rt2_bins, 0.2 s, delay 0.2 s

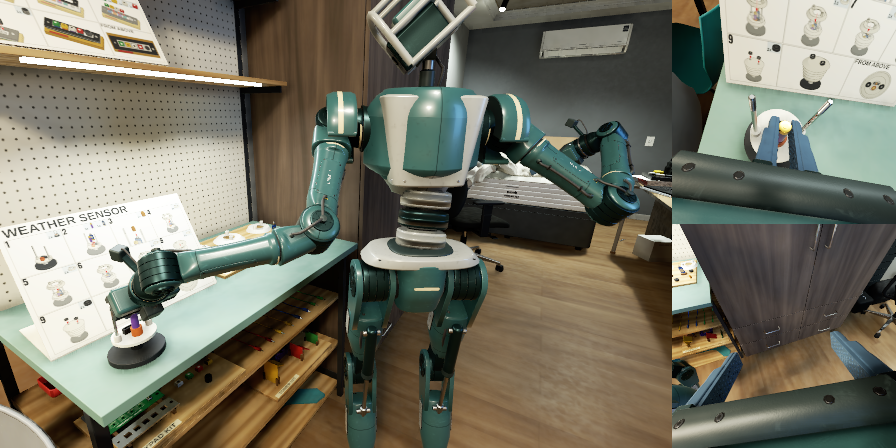R 265 -489 342, 70 48 -53, 66 -72 22, 110. L -228 655 110, 50 57 -65, 75 -66 -1, 13. Base. Camera -868 270 504, 95 -5 -31, -5 -100 1

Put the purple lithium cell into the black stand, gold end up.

0 128 128 128 128 128 128 0 128 128 124 128 128 128 255 128 128 128
